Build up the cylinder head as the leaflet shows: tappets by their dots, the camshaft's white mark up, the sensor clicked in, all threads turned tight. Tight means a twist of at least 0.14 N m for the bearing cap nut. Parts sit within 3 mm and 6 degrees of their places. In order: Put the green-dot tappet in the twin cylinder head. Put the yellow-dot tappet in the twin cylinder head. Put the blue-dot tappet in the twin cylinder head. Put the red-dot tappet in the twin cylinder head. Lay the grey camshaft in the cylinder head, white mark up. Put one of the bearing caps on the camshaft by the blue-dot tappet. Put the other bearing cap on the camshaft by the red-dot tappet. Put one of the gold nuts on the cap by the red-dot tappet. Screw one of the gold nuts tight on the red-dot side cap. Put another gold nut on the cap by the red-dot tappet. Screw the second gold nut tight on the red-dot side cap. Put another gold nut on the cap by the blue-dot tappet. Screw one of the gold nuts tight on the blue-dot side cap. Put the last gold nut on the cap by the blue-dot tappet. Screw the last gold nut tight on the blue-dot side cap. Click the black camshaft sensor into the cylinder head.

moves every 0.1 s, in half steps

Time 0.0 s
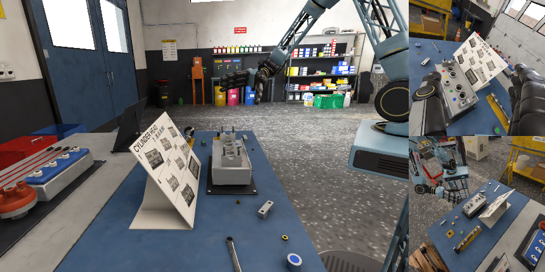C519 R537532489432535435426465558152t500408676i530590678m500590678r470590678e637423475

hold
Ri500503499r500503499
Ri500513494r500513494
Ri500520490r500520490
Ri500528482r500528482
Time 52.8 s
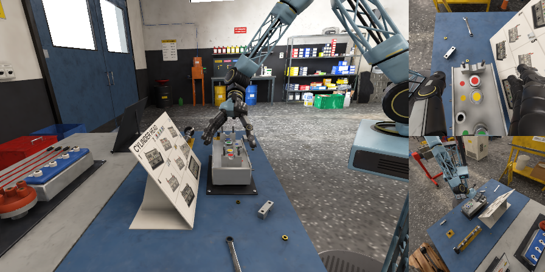C519 R521569438483575435402497522148t500413678i530594677m500584680r470594677e605429462

Ri500497501r500497501
hold
R500496500t500502499i500496500m500497499r500496500
R500492500t500506499i500493500m500492500r500493500
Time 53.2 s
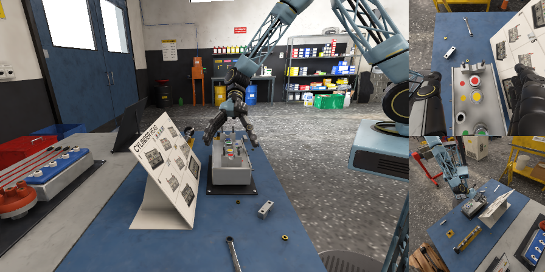C519 R521569438483575435402497522152t500408676i530590678m500589678r470590678e605429462

R498482504t500509499i500490500m500490500r500490500
R495472509501500502500t500510499i500490500m500490500r500490500
R489464524505498503500t500510500i500490500m500490500r500490500
R483462542509498505500t500508500i500490500m500489500r500490500
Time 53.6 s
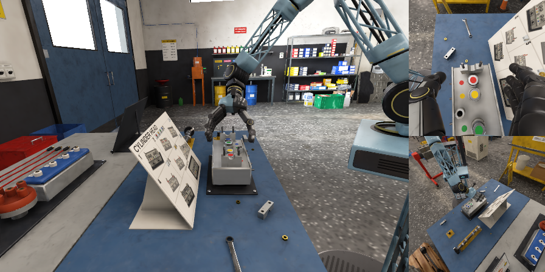C519 R520564440483575437402496521133t500420676i530577678m500576678r470577678e608427461

R475466559513498507500t500507500i500489500m500489500r500489500
R468470572518498509500t500506500i500489500m500489500r500489500
R465472577519498511500t500507500i500489500m500489500r500489500e504496492
R464472580519500511500t500507500i500489500m500489500r500489500
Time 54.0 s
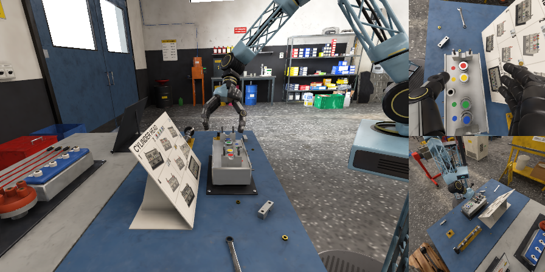C519 R514558454479581445403488519112t500428676i530564678m500563678r470564678e610426460

R463476579519500511500t500508500i500489500m500488500r500489500
R464478580520500512500t500509500i500489500m500488500r500488500
R464484580518500513500t500510500i500488500m500488500r500488500
R464488580518500513500t500510500i500488500m500488500r500488500
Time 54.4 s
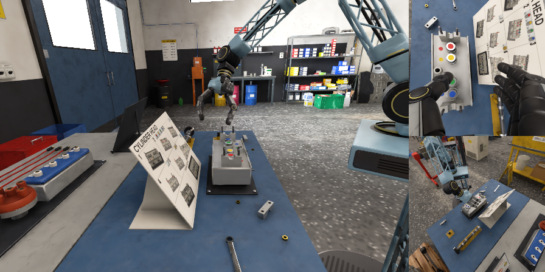C519 R506554470472585455404477516089t500436676i530551678m500549678r470550678e610426461

R463494584517500512500t500510500i500488500m500488500r500488500
R463498584518502513500t500510500i500488500m500488500r500488500
R463502584518504513500t500510500i500495500m500495500r500495500
R464500583518502513500t500510500i500495500m500495500r500495500
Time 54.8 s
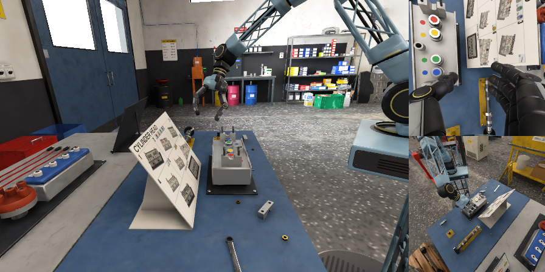C519 R498553487465587466406467514066t500447676i530538678m500536678r470538678e608429465

R464506580518502513500t500511500i500496500r500496500
R468520578518504513500t500512500
R470534571518504513500t500507500i500499500m500499500r500499500
R472548564518504513500t500503499i500497499m500498499r500497499
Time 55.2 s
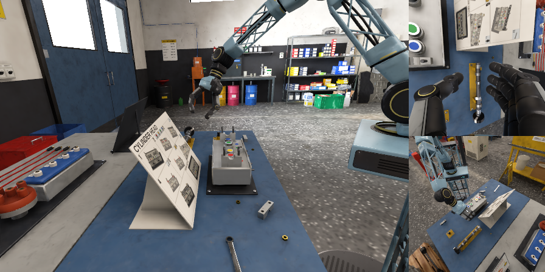C519 R491557503457587477410458510052t500459677i530534678m500534678r470534678e605433470

R474560560517506515500t500502500i500499500m500499500r500499500
R477566557516506513500t500505500e480532539
R477568557516506513500t500505499i500499500m500499500r500499500e481536544
R476570556517506515500t500502500i500500499m500501500r500501500e486542550
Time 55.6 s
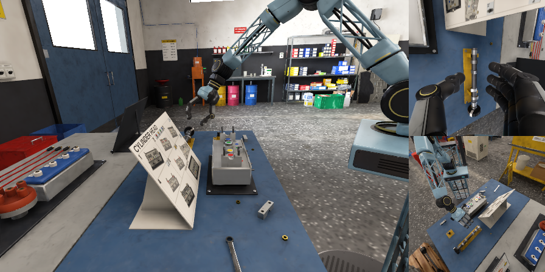C519 R485569516449585488414449508047t500463676i530533678m500533678r470533678e600440478

R476570556515506516500t500502500i500499500m500499500r500499500
R478568556515506516500t500501500i500501500m500501500r500501500
R479568553514506514500
R481566546513506513500
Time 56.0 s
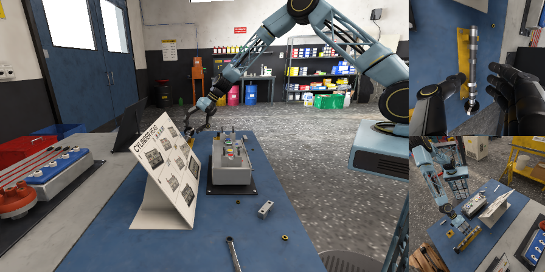C519 R480583527440580498420440505046t500464676i530533678m500533678r470533678e599451491

R485556535510504510500
R491544520505504506500
R495528509
R498514501
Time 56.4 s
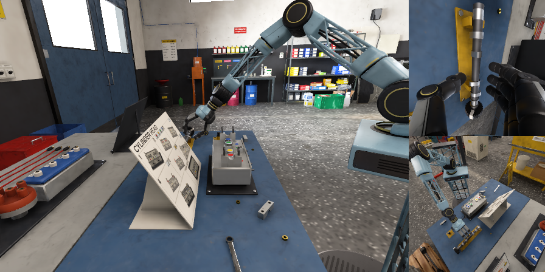C519 R477592533437578503423437504046t500464676i530534678m500534678r470534678e600459501

R500506500501500502500
hold
hold
hold
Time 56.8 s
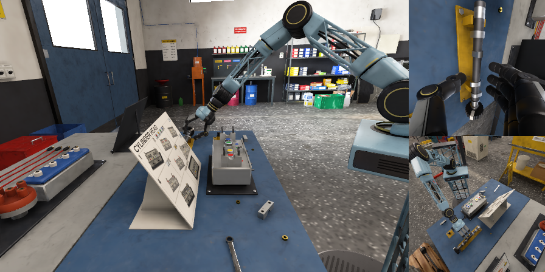C519 R477593533436577503423436504046t500464676i530534678m500534678r470534678e600460502

hold
R497504500t500502500m500499500r500499500
R493510498t500505499i500498500m500498500r500498500
R486520496t500501500i500499500m500499500r500499500
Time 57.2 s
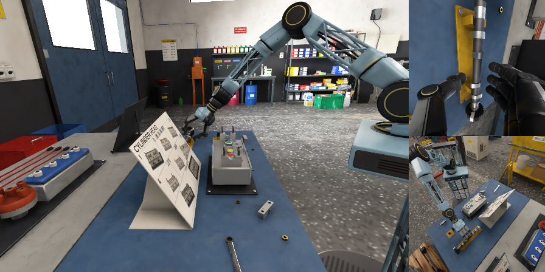C519 R476594533436577503423436504043t500466676i530533678m500533678r470533678e600461502

R481526495
R477528498
R479528499
R482522499
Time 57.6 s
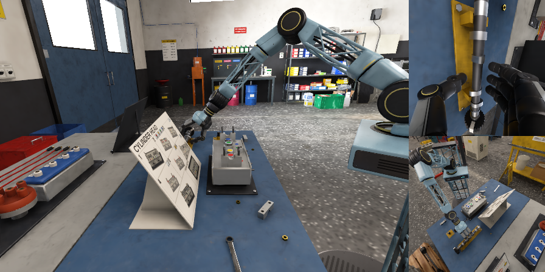C519 R472600532437577503423437504043t500466676i530533678m500533678r470533678e596466503

R484518500
R490510500
R494506499
hold
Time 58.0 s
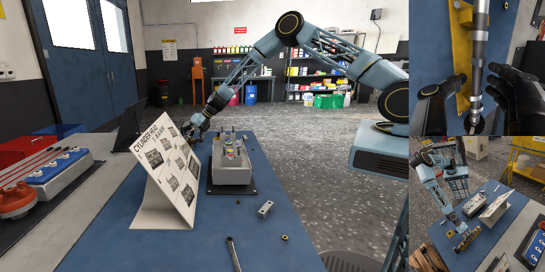C519 R470602532436577503423436504043t500466676i530533678m500533678r470533678e594469504

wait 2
Rt500502500i500499500m500498500r500498500
Rt500505500i500495500m500495500r500495500
hold
Rt500505500i500495500m500495500r500495500
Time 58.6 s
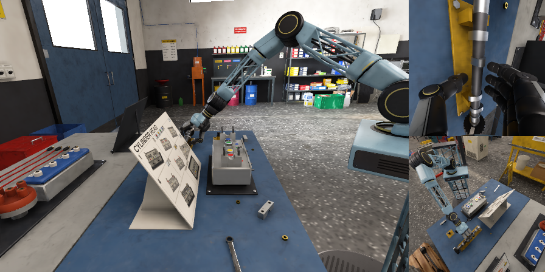C519 R470602532436577503423436504037t500469676i530529678m500529678r470529678e594469504

Rt500505500i500495500m500495500r500495500
Rt500505500i500495500m500495500r500495500
Rt500505500i500495500m500495500r500495500
Rt500505500i500495500m500495500r500495500
